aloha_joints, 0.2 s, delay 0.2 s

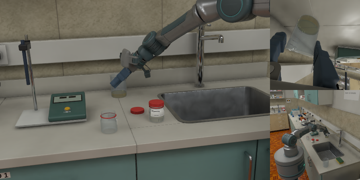R joints -79 83 35 48 28 -66, 122 917 947, -22 68 -69, -95 -31 -1, 79. Torso joints 327. Camera -835 124 1276, 78 56 -28, 57 -82 -3
[-1.377, 1.447, 0.613, 0.841, 0.489, -1.156, 0.87, 0.327]

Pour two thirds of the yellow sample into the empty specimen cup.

[-1.377, 1.450, 0.606, 0.835, 0.492, -1.150, 0.68, 0.327]
